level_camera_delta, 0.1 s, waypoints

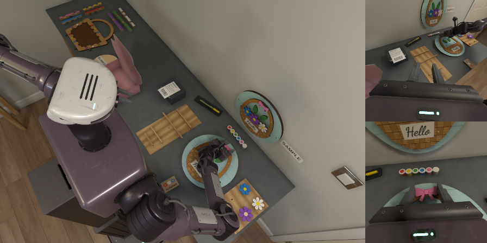R 294 1150 470, 64 62 45, 58 0 -82, 57. L -221 955 638, 86 52 -1, -1 0 -100, 30. Base. Camera 2063, 4 88 47, 100 -4 0

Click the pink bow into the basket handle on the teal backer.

R518514512500499500488 L500500499 B500500500
